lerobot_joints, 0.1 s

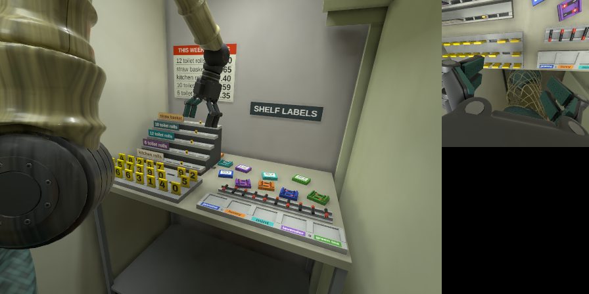R joints 166 2 -41 119 22 -60 5, 497 -485 1113, 1 25 -97, -86 -50 -14, 112. Torso joints 574. Camera -212 -368 1249, 92 -26 -30, -26 -96 4
{"j1.pos": 166.0, "j2.pos": 1.5, "j3.pos": -40.9, "j4.pos": 118.9, "j5.pos": 22.2, "j6.pos": -60.4, "j7.pos": 5.3, "grip.pos": 100, "t1.pos": 574.4}

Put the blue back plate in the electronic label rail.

{"j1.pos": 165.2, "j2.pos": 1.6, "j3.pos": -46.0, "j4.pos": 118.2, "j5.pos": 20.6, "j6.pos": -59.0, "j7.pos": -2.4, "grip.pos": 100, "t1.pos": 574.0}
